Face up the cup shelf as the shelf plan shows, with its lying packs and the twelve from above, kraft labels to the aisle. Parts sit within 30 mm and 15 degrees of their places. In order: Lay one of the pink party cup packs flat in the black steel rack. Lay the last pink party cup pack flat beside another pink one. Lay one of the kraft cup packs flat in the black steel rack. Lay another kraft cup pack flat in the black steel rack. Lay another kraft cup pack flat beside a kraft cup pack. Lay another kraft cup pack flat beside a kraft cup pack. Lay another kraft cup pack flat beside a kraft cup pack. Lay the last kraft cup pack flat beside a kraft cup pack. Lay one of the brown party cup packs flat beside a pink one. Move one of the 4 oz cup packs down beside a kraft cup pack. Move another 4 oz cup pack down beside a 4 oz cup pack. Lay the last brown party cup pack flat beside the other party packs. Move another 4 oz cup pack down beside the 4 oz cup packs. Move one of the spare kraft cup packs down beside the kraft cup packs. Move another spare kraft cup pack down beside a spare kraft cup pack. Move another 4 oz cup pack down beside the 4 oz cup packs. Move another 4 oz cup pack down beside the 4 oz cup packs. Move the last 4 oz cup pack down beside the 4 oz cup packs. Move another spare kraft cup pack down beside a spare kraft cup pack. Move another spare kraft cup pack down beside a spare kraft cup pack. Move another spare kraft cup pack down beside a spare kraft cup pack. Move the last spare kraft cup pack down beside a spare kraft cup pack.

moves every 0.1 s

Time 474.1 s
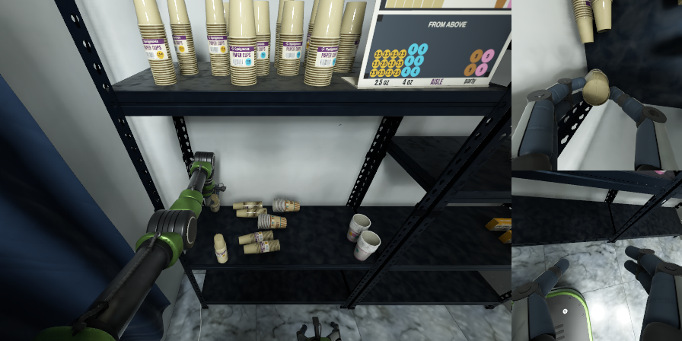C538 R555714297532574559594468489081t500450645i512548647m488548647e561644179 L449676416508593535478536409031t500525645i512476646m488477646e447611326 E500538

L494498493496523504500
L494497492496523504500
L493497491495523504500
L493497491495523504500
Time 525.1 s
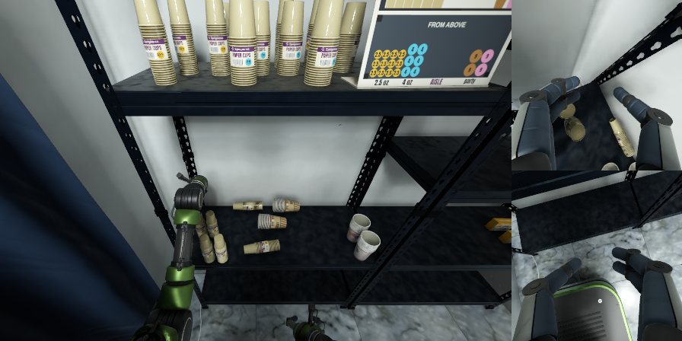C538 R544715303512585552598497481044t500469645i512530646m488531646e558649186 L431651405455569556550467580048t500533645i512468647m488468646e446657282 E500538

B502491500
B504481500
B505471500
B506462500
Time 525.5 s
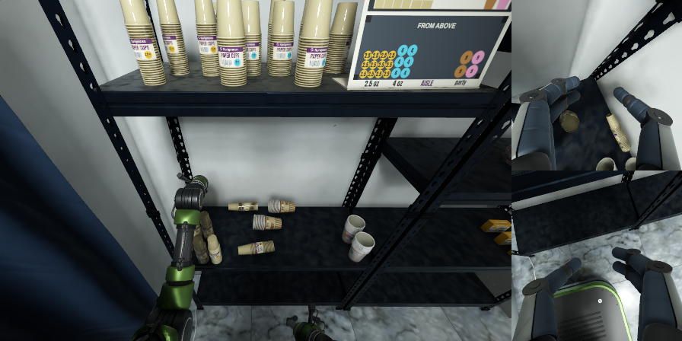C538 R544710306513585552598497481044t500469645i512530646m488531646e556645189 L431647408455569556550467580048t500533645i512468647m488468646e444653285 E500538

B508455500
B509448500
B510442500
B511437501
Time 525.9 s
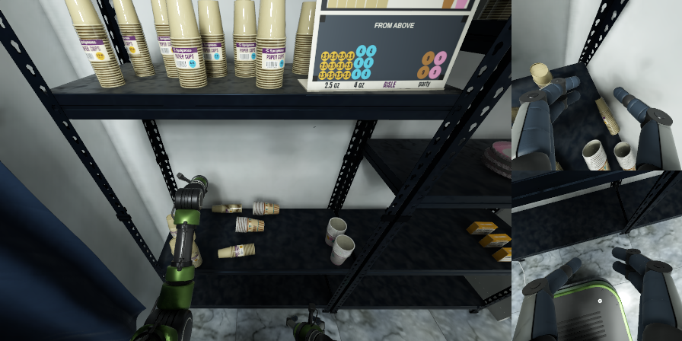C539 R547713305512585552598497482044t500469645i512530646m488531646e560648188 L433649405454569556549467581048t500533645i512468647m488468646e446655282 E500538

B512434501
B512433500
B512433500
B512434500
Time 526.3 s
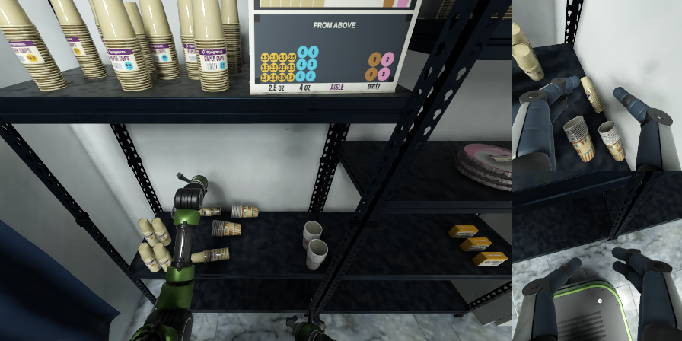C538 R548714303512585552598497482044t500469645i512530646m488531646e559648185 L435650404455569556550468580048t500533645i512468647m488468646e446656281 E500538

L499499499 B511437500
B510441500
B510446500
B509452500
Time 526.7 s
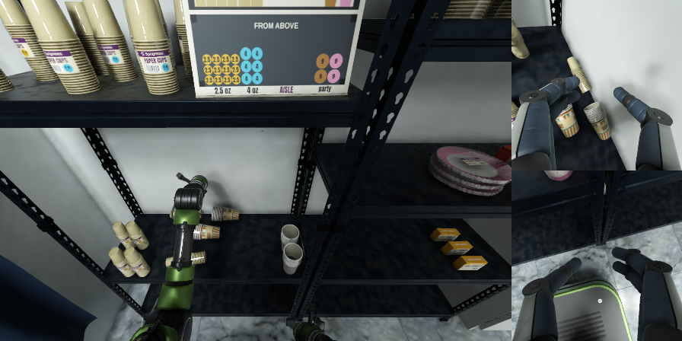C539 R542711301512585552598497481044t500469645i512530646m488531646e553645184 L430647403455569557551468580048t500533645i512468647m488468646e441653280 E500538

R499499500 B507460500
B505469500
B504479500
B502489500
